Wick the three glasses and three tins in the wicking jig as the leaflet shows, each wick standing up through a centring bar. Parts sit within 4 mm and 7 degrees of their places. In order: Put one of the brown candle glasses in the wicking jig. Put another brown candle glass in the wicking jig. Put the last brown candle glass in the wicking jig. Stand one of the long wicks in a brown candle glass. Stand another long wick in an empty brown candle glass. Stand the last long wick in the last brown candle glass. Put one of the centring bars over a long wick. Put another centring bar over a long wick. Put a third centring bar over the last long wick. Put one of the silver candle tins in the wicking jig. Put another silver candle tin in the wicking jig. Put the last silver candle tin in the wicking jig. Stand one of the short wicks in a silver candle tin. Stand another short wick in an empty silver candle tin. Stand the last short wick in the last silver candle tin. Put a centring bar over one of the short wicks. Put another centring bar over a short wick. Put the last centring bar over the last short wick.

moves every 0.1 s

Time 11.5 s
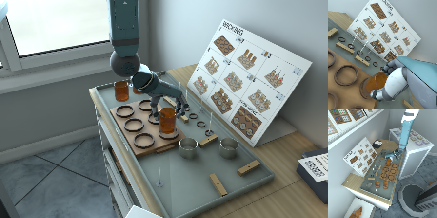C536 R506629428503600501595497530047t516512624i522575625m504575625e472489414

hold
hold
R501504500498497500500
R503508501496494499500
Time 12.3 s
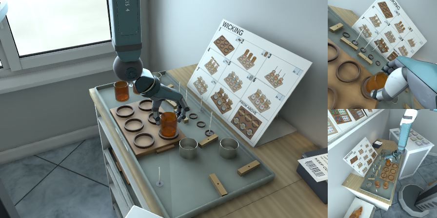C536 R507634429504600496593498537047t516512624i522575625m504575625e473493414

R500504500
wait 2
R500501500t501510499i499495499
Rt500503500i500498500m500498500
Rt500499500i500501500m500501500
Rt500497500i500503500m500504500
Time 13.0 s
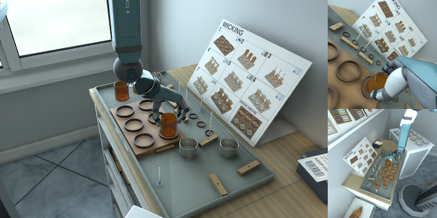C536 R507634429504600496593498537049t516511624i521575625m504575625e473495414

Rt500495500i500505500m500505500
Rt500492500i500512500m500512500
Rt500496500i500510500m500509500
Rt499500500i500506500
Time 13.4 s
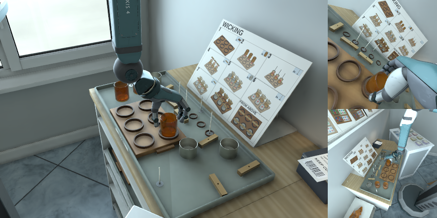C536 R506635429504600496593498537067t516504624i521586625m504586625e473495414

Ri500501500
hold
Rt500501500
R500499500
R500497500
R500488500
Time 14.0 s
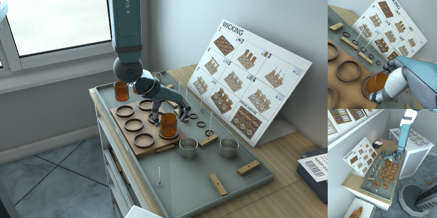C536 R507634429504600496593498537066t515506624i521587625m504587625e473494414

R498479502500499500500
R489477512498494499500
R479482524497488498500
R474489532496485497500
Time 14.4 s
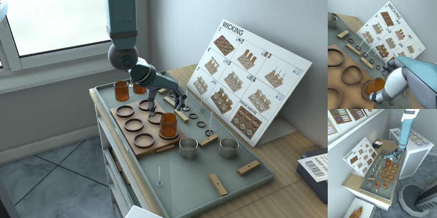C536 R502626433506600494589497545066t515506624i521587625m504587625e470486418

R473495536496483497500
R472498536496483497500
R471499536497483497500
R470500536497483496500
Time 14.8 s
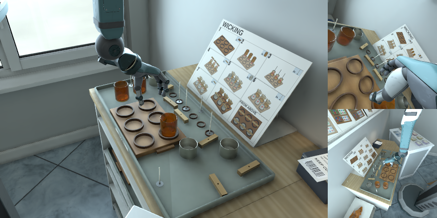C536 R491624448513599491575496566066t515506624i521587625m504587625e464484430

R471500536497483496500
R471500535497483496500
R471500535497483496500
R470501535498483496500
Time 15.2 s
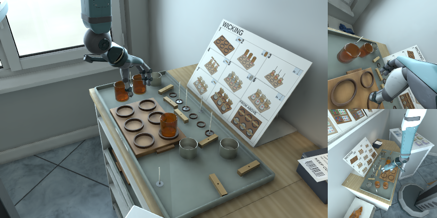C536 R479624462521597491556496583066t515506624i521587625m504587625e456485442

R470502535498483496500
R470503535498483496500
R471505535498484496500
R473508532498485496500
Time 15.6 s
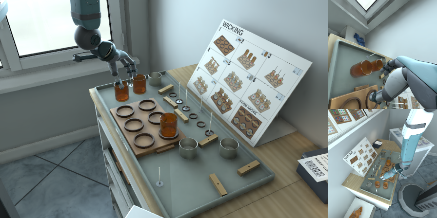C536 R468625477530595494533496594066t515506624i521587625m504587625e446487452

R476511527499487496500
R483512519499491498500
R490512511500495499500
R496508505
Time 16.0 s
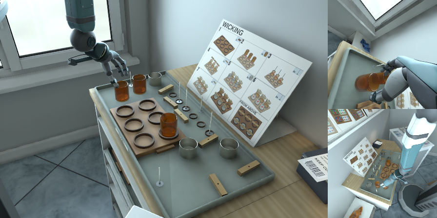C536 R461630485534594496520497598066t515506624i521587625m504587625e440492457

R498503501
hold
hold
hold
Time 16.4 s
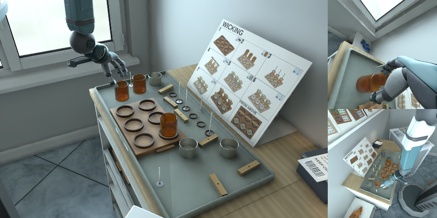C536 R460631486534594497519496598066t515506624i521587625m504587625e440493458

R501510500
R501520500
R500521499
R500515500500500500500
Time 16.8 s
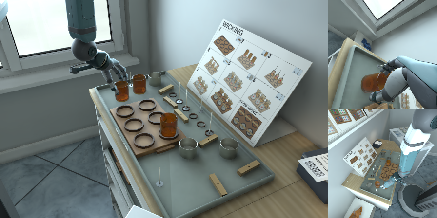C536 R461638486534594497519496598066t515506624i521587625m504587625e440499458

R500507500
hold
R500500500
hold
Rt500505500i500495500m500495500
hold
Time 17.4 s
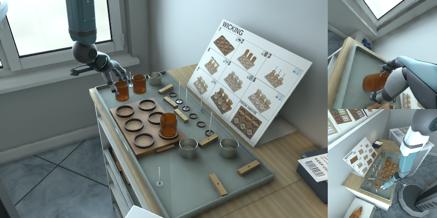C536 R461639486534594497519496598061t515509624i521585625m504585625e441501458

Rt500505500i500495500m500495500
Rt500504500i500495500m500495500
Rt500504500i500495500m500495500
Rt500504500i500495500m500495500
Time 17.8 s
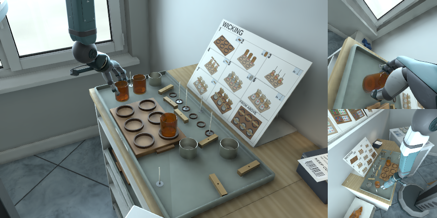C536 R461639486534594497519496598051t515513624i521579625m504579626e441501458

Rt500504500i500495500m500495500
Rt500499500i500499500m500499500
Rt500505499i500498499m500499499
Rt500510499i500495499m500498499
R500498499t501513499i500493499m500496499
R501487499
R505476496500501500500t501512498i499492499m500494499
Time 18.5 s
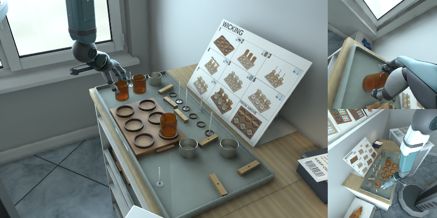C536 R461637486534594497519496598047t515515624i522577625m504578625e441499458

R516471488500505500500
R528473480500508500500
R537482474500511500500t500512499
R541492470500512500500
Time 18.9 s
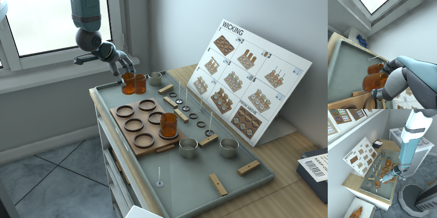C536 R471627478534594493530496595047t516514624i521576625m504577625e447489452

R539500471500511500500
R533505475499509500500
R523508482499506500500
R514508489500504500500
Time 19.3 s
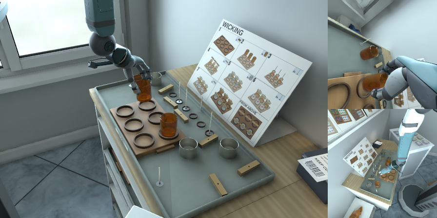C536 R483628469532594489542497591047t516514624i521576625m504577625e455490444

R507505494
hold
R501500499
hold
hold
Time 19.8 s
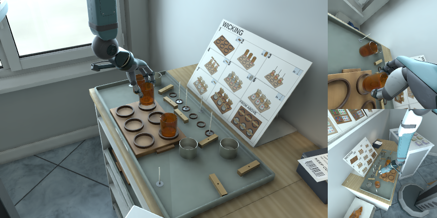C536 R486630467532594488544497590047t516514624i521576625m504577625e456492443

R500506501499499500500
R500512502
R500513501t499513498m501495499
R500510500
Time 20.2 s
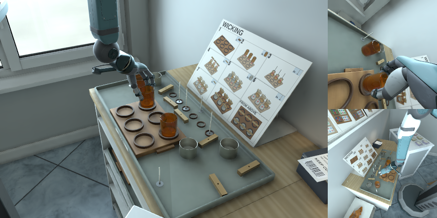C536 R486634467532594487543498590047t515514624i521576625m504577625e457496443

R500505500
hold
hold
Rt500510499i500495499m500496499
Rt500503500i500498500m500499500
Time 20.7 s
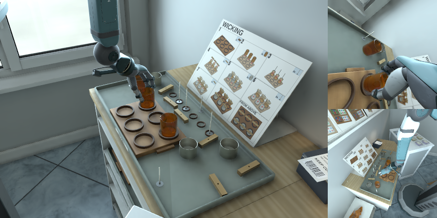C536 R486635467532594487543498590048t514514624i521576625m504577625e457497443

Rt500499500i500501500m500501500
Rt500497500i500503500m500503500
Rt500495500i500505500m500505500
Rt500491500i500510500m500509500
Rt501494500i500508500
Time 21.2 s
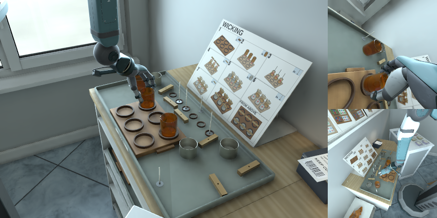C536 R486635467532594487543498590060t514508624i521583625m504583626e457497443

Rt501498500m500504500
hold
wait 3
R500498500
R500489500
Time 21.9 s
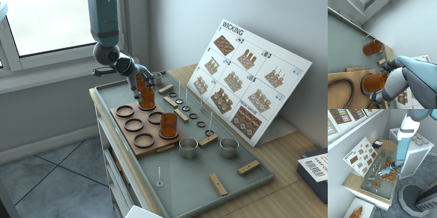C536 R486635467532594487543498590066t515506624i521587625m504587626e457497443

R500480502500500501500
R497476512502502504500
R494479524505505507500
R491487535507507509500
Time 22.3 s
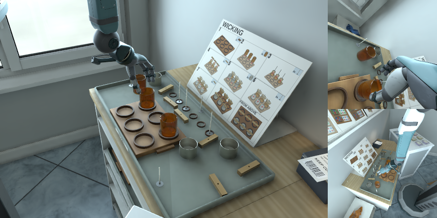C536 R485626473527596490546497589066t515506624i521587625m504587626e454488445

R490494541508508511500
R489499543508509511500
R490502540507508511500
R491505534506507509500
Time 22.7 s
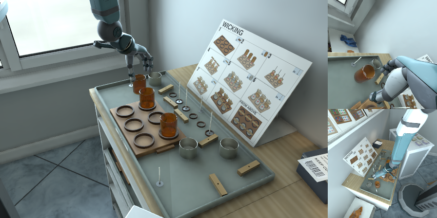C536 R480626490510599498557496582066t515506624i521587625m504587626e448488450

R492507527505506507500
R494510518503504505500
R497510510502502503500
R498507504501501501500
